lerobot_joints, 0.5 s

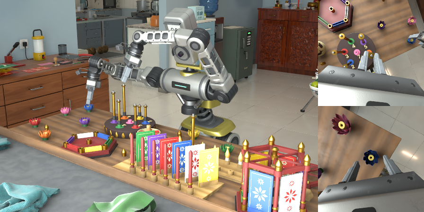R joints 142 96 -120 119 -95 108 -111, 327 -453 66, 14 -15 -98, -73 -68 0, 70. L joints 149 -5 -104 83 -47 69 49, 353 -147 231, 35 -21 -91, -53 -85 0, 18. Torso joints 224. Base. Camera 1665 1308 680, -70 -66 -29, -68 73 -1
{"right_j1.pos": 142.5, "right_j2.pos": 96.0, "right_j3.pos": -119.9, "right_j4.pos": 119.2, "right_j5.pos": -94.9, "right_j6.pos": 107.9, "right_j7.pos": -111.2, "right_grip.pos": 64, "left_j1.pos": 148.9, "left_j2.pos": -5.0, "left_j3.pos": -103.6, "left_j4.pos": 82.5, "left_j5.pos": -47.2, "left_j6.pos": 68.9, "left_j7.pos": 49.2, "left_grip.pos": 16, "t1.pos": 223.8, "forward.pos": 0.0, "left.pos": 0.0, "turn_left.pos": 0.0}

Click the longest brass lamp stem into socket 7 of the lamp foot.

{"right_j1.pos": 142.5, "right_j2.pos": 95.9, "right_j3.pos": -119.8, "right_j4.pos": 119.1, "right_j5.pos": -94.8, "right_j6.pos": 107.9, "right_j7.pos": -111.2, "right_grip.pos": 64, "left_j1.pos": 149.8, "left_j2.pos": 11.3, "left_j3.pos": -106.0, "left_j4.pos": 91.1, "left_j5.pos": -46.6, "left_j6.pos": 73.3, "left_j7.pos": 41.3, "left_grip.pos": 16, "t1.pos": 223.1, "forward.pos": 0.0, "left.pos": 0.0, "turn_left.pos": 0.0}
